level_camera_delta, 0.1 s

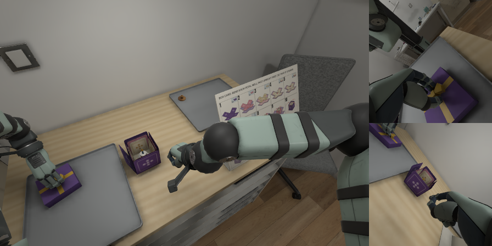R -14 483 280, 0 100 0, -51 0 86, 0, tips 27 66 79, 24 90 104, 5 34 54, -8 31 49. L -445 562 271, 0 100 0, -69 0 72, 23, tips 13 -21 105, 18 -58 106, 4 -57 105, -11 -57 102. Base. Camera 612, 0 72 70, 100 0 0

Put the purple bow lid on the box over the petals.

R500500500t501500500i500503498m500500501r500500500 L500500500500500500490t500495500i500507500m500505500r500506500 B500500500
